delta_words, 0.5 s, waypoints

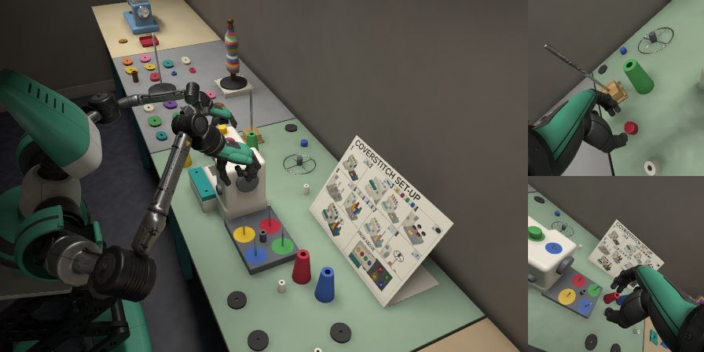R -69 684 829, 1 100 0, 91 -1 41, 37, tips 15 21 124, 24 73 126, 7 73 125, -10 41 65, -21 39 60. L -164 938 1414, -1 100 1, -91 -1 -41, 42, tips 15 -19 124, 24 -75 125, 6 -76 126, -10 -40 66, -21 -39 60. Base. Camera 1008, 0 63 77, 100 0 0

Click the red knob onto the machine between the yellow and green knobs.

R right 0t500500500i500500500m500500500r500500500l500500500 L left 4 down 59 near 1 open 1t500500501i500500500m500500500r500500500l500500500
